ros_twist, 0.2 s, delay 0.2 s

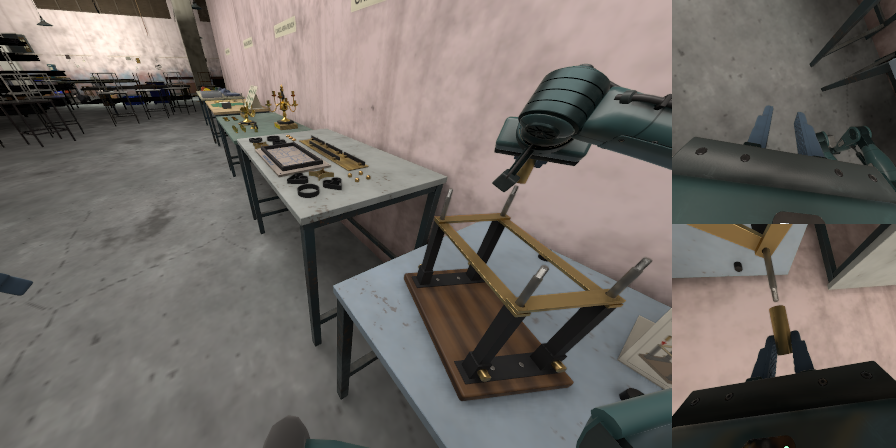R 482 -465 358, 55 -65 -53, 77 64 0, 20. L 406 398 258, 40 -14 -90, -33 -94 0, 31. Base. Head -10 34. Camera 117 -16 502, 82 -14 -56, -17 -98 0

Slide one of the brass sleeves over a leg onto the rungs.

right_twist: {linear: {x: 0.001, y: 0.002, z: -0.028}, angular: {x: 0.00, y: 0.00, z: 0.00}}
right_gripper: {position: 0.000}
left_twist: {linear: {x: 0.000, y: 0.000, z: 0.000}, angular: {x: 0.00, y: 0.00, z: 0.00}}
left_gripper: {position: 0.031}
cmd_vel: {linear: {x: 0.000, y: 0.000}, angular: {z: 0.00}}
head: {pan: 0.00, tilt: 0.00}
